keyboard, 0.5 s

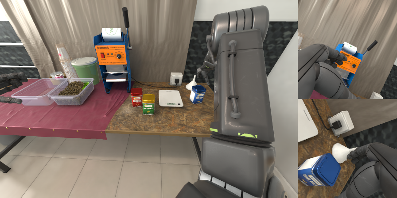R 337 305 650, 34 94 6, -16 -1 99, 81, tips 12 -11 103, 20 89 104, 5 90 105, -8 34 55, -18 33 50. L -376 163 292, 86 16 49, 40 39 -83, 81, tips 13 10 103, 18 -89 104, 3 -89 105, -11 -90 102, -24 -88 86. Camera 513, 0 57 82, 100 0 0

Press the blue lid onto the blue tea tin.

R> r1 s1 x1
